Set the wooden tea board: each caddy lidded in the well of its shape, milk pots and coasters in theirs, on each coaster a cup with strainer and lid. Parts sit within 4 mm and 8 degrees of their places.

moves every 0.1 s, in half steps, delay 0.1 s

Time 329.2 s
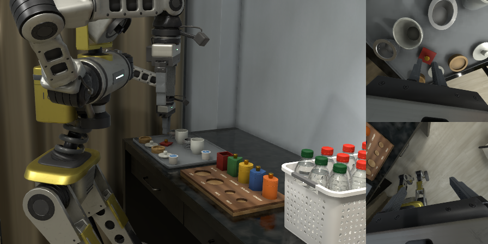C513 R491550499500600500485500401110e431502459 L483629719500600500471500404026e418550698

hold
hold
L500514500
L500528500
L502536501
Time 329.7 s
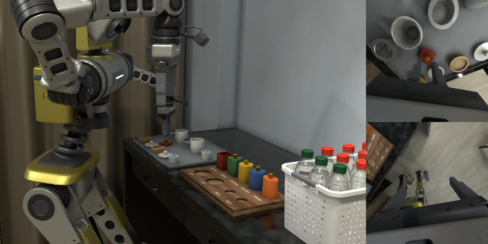C513 R491550499500600500485500401110e431502459 L483633719500600500471500404026e419550699

L500538500
L500532500
L500522500
L500512500
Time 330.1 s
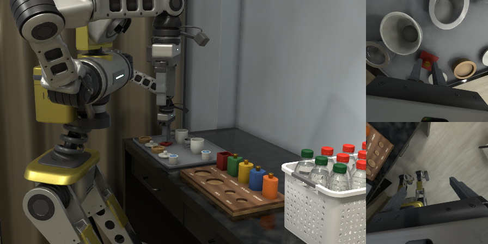C513 R491550499500600500485500401110e431502459 L483639719500600500471500404026e422550700

L500506500
hold
hold
hold
L500500500500500500485
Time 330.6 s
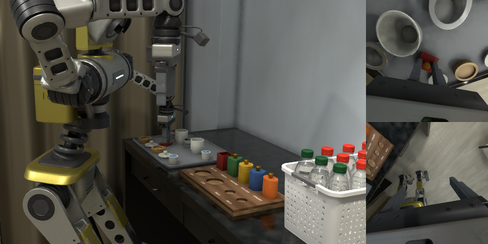C513 R491550499500600500485500401110e431502459 L483640719500600500471500404026e423550700

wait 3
L500500500500500500495
hold
hold
L500486500e494504498
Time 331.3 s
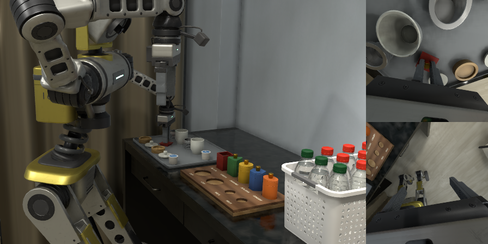C513 R491550499500600500485500401110e431502459 L483640719500600500471500404015e423550700

L501468498500502500500e484498495
L505450491500504500500e484492495
L513438480500508500500e490488497
L530440458500512500500e500494500
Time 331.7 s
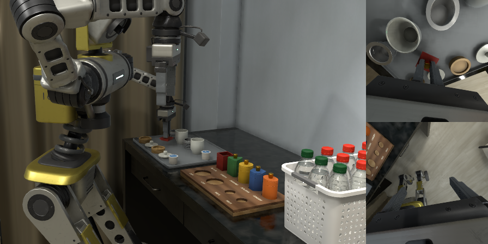C513 R491550499500600500485500401110e431502459 L484630717500600500468500405015e419549699

L544450436499514502500
L554464423500516500500
L556478417500516500500
L558486416500516500500
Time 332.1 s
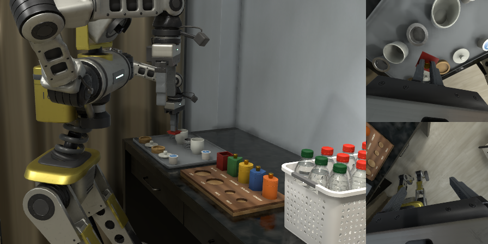C513 R491550499500600500485500401110e431502459 L495622701500600501457501410015e426548701

L557492413499516502500e563506513
L559494414497516500500
L559492414498516499500
L558492416500516500500
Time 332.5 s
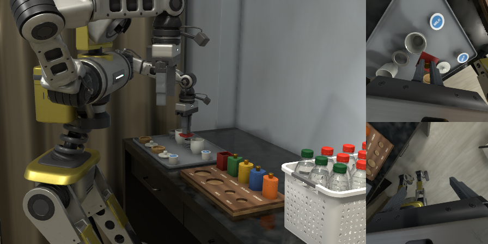C513 R491550499500600500485500401110e431502459 L508620682500600500446500416015e441548703

L558492416500516500500
L559492414498516499500
L559490414498516499500
L559490414500516500500
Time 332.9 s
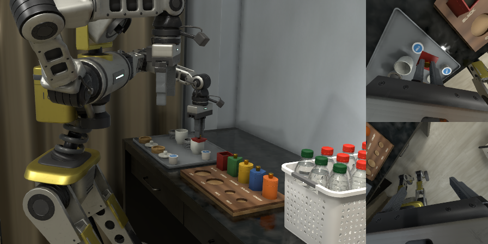C513 R491550499500600500485500401110e431502459 L521618664500600500437500423015e462548702

L559492414500516500500
L558494416498516499500
L556494417498514499500e589492457
L550498425500514500500e580492455
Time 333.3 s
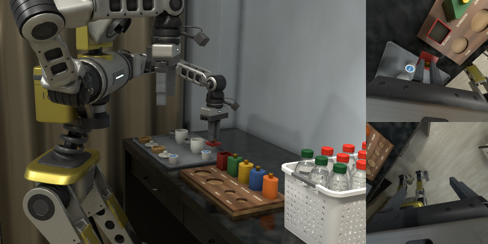C513 R491550499500600500485500401110e431502459 L533617645499600500428499431015e482547694

L543502437501516498500e563496458
L531508456498514499500e544502469
L521510473498510499500
L510508487
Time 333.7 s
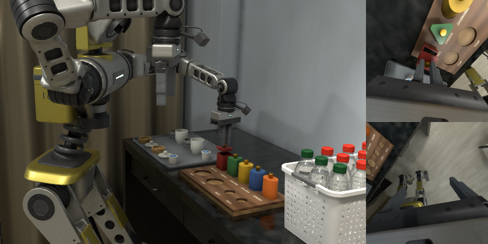C513 R491550499500600500485500401110e431502459 L541618635500600500422500438015e493547686

hold
hold
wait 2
L498504499
L498510499500498500500
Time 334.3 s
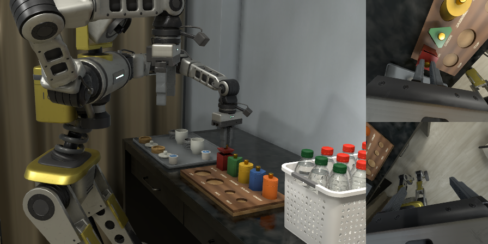C513 R491550499500600500485500401110e431502459 L541619634500600500421500438015e493547686

L498514499
L498514499
L498512499
L500508500
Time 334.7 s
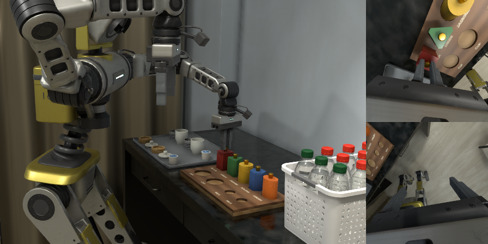C513 R491550499500600500485500401110e431502459 L541621634500600500422500438015e494548686

hold
hold
L500500500
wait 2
L500500500500500500511
hold
